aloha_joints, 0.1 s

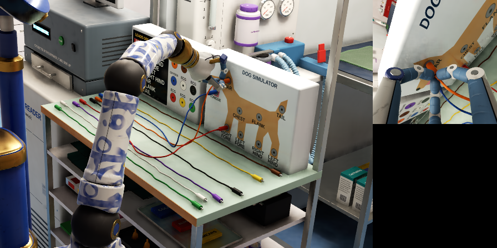R joints -31 20 5 76 -46 45 -123, 651 270 208, 81 -1 -58, -58 -1 -81, 6, tips 0 -10 132, 10 6 133, -10 6 133. Torso joints 369. Base. Camera -536 -1068 842, 57 72 -40, 80 -60 5
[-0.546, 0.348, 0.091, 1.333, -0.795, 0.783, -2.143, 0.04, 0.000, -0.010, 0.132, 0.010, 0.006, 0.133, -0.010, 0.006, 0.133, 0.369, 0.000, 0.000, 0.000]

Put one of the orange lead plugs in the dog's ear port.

[-0.547, 0.350, 0.090, 1.331, -0.797, 0.783, -2.140, 0.00, 0.000, -0.011, 0.132, 0.006, 0.002, 0.132, -0.007, 0.002, 0.132, 0.369, 0.000, 0.000, 0.000]
